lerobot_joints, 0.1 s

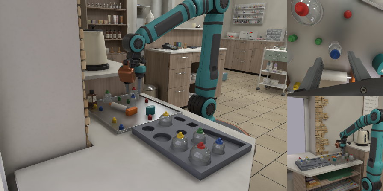R joints -9 -7 123 0 63 -39, 544 73 804, 0 0 -100, -74 67 0, 49. Camera 903 1016 1096, -38 -87 -30, -92 40 2
{"j1.pos": -8.6, "j2.pos": -6.6, "j3.pos": 123.4, "j4.pos": 0.0, "j5.pos": 63.0, "j6.pos": -39.5, "grip.pos": 45}

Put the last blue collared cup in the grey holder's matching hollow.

{"j1.pos": -8.6, "j2.pos": -5.3, "j3.pos": 125.3, "j4.pos": 0.0, "j5.pos": 59.8, "j6.pos": -39.5, "grip.pos": 45}
